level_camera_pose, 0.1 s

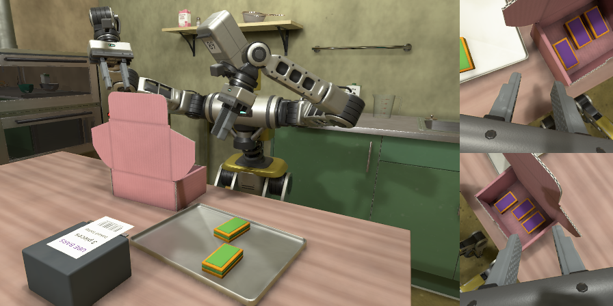R -309 47 862, 28 86 -42, -80 -3 -60, 38. L -25 157 754, -42 90 -12, -37 -5 93, 37. Base. Camera 1201, 0 27 96, 100 -1 0
R423512465528586458420497440038 L494539439458590488463495593037 B500500500

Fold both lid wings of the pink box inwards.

R415521460526590464421499439038 L492541430454589492478497597037
